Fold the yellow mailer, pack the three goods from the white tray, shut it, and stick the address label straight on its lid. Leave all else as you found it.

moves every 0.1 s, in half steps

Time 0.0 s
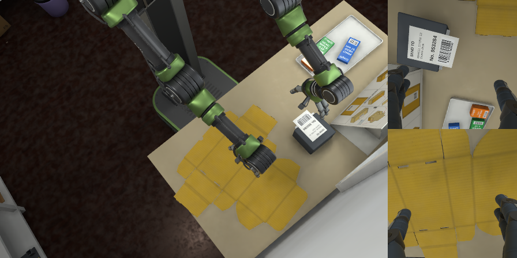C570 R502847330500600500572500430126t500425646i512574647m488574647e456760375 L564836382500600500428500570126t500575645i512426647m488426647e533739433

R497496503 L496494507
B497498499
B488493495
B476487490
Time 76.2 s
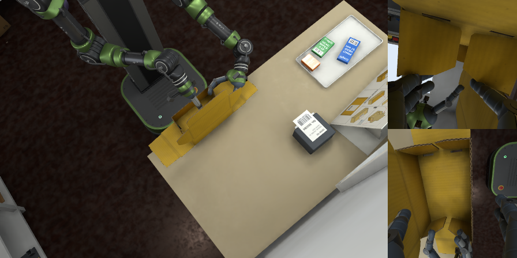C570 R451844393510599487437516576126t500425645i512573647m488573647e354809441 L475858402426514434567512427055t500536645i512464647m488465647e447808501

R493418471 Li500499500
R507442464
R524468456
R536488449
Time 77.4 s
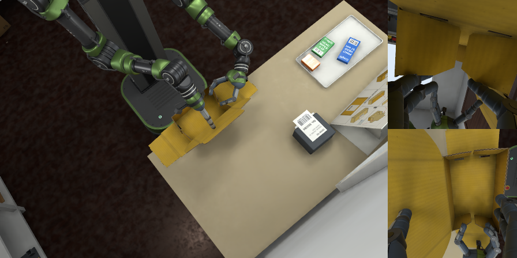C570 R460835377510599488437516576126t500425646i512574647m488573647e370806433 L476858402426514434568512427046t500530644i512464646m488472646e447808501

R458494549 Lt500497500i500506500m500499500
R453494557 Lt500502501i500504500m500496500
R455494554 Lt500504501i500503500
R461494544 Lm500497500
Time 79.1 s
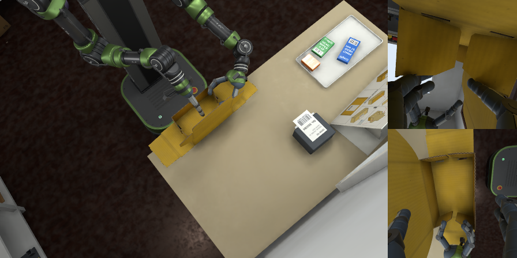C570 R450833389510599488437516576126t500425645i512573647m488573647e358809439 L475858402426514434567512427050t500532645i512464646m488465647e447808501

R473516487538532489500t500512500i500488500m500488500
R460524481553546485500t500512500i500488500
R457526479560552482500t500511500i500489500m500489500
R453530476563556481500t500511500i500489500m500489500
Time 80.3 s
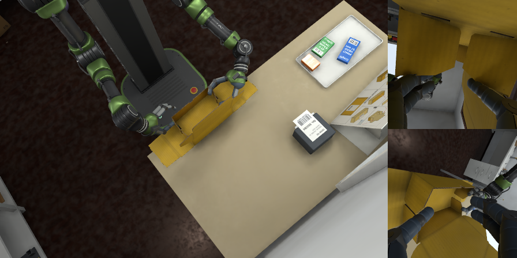C570 R428848379566556550516425564058t500462646i512536647m488537647e351809437 L475858402426514434567512427051t500532645i512464646m488465647e447808501

R456534483562556486500t500502499i500498499m500498499
R458534484563558484500t500511498i500491499m500491499
R458534484563558484500t500500501i500499500m500499500
R459536485563558484500t500507500i500495500m500495500
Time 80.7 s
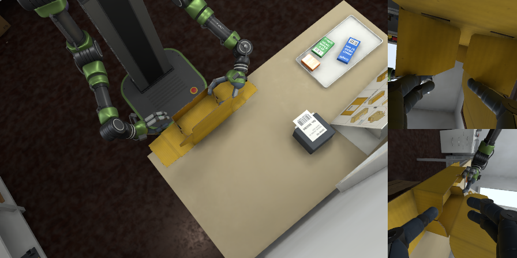C570 R421852377585533541523407527044t500469644i512530646m488531646e349809439 L475858402426514434567512427051t500532645i512464646m488465647e447808501

R459536485563556484500t500497501i500502500m500502500
R459536485563556484500
R459536485563556484500
R461536486563556484500
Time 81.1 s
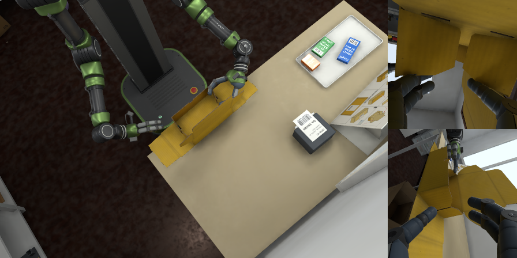C570 R413859373599509513512404475048t500467645i512532646m488532646e347809441 L475858402426514434567512427051t500532645i512464646m488465647e447808501

R461534486563556484500
R462534485564556483500
R461536484563556481500
R461538484564554480500
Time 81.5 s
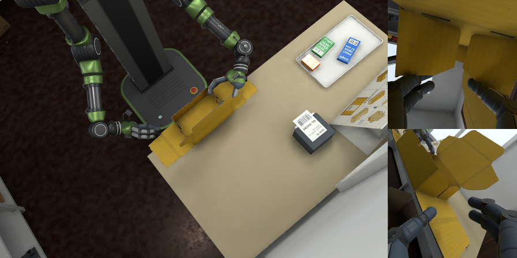C570 R405865369598499479486422440049t500467645i512532646m488533646e347809445 L475858402426514434567512427051t500532645i512464646m488465647e447808501

R461538484564554480500
R461538484565554478500
R461538484565554478500
R459538482564552475500
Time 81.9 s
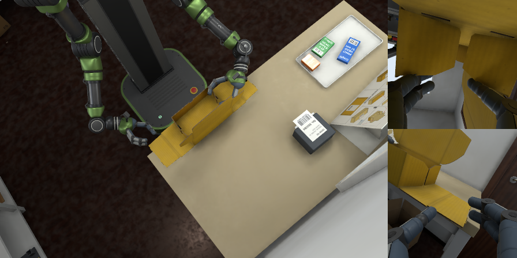C570 R398872366585502447454455424049t500467645i512532646m488533646e347809448 L475858402426514434567512427051t500532645i512464646m488465647e447808501

R460538481564550475500
R460536481563548474500
R464536481557544475500
R481534478541534482500
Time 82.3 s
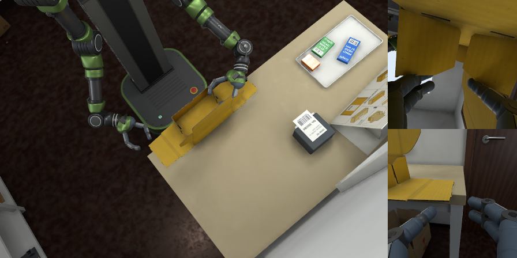C570 R390878362567514427428493431049t500467645i512532646m488533646e348809451 L475858402426514434567512427051t500532645i512464646m488465647e447808501

R498530474524520489500
R506518480512510496500
hold
hold
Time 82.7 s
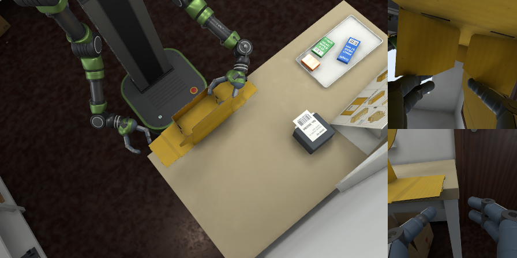C570 R390881359563518424423500436049t500467645i512532646m488533646e347809449 L475858402426514434567512427051t500532645i512464646m488465647e447808501

hold
R503502499
hold
R508500491
R520496477
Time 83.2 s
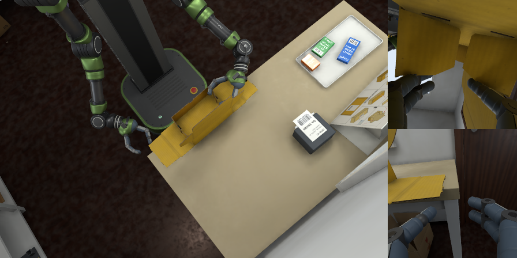C570 R391881358563517424423500436049t500467645i512532646m488533646e347809448 L475858402426514434567512427051t500532645i512464646m488465647e447808501

R526488467500498500500
R526480467500496500500
R521468476502490501500
R515452484504482505500
